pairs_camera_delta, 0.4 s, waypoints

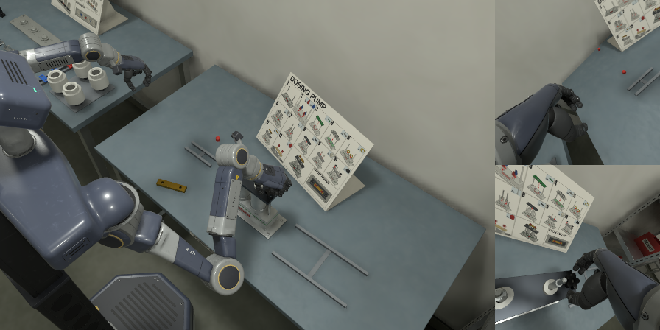R 72 75 1269, 1 61 79, 98 -15 10, 42, tips 14 18 124, 24 75 125, 6 76 125, -10 40 66, -21 39 60. L -388 -287 1498, 0 61 80, -79 49 -37, 32, tips 15 -23 124, 23 -70 125, 6 -71 125, -10 -40 66, -21 -39 59. Base. Camera 2123, 0 -61 -79

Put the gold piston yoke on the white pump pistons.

R: position x=-9 y=-56 z=-71 rotation rx=-0.2 ry=-5.5 rz=-7.3 grip=-1 thumb thumb_x=+0 thumb_y=-1 thumb_z=+0 index index_x=+0 index_y=+1 index_z=+0 middle middle_x=+0 middle_y=+0 middle_z=+0 ring ring_x=+0 ring_y=+0 ring_z=+0 little little_x=+0 little_y=+0 little_z=+0 | L: position x=+0 y=+0 z=+0 grip=+1 thumb thumb_x=+1 thumb_y=+0 thumb_z=-1 index index_x=+0 index_y=+0 index_z=+0 middle middle_x=+0 middle_y=+0 middle_z=+0 ring ring_x=+0 ring_y=+0 ring_z=+0 little little_x=+0 little_y=+0 little_z=+0 | base forward=+0 left=+0 turn_left=+0.0
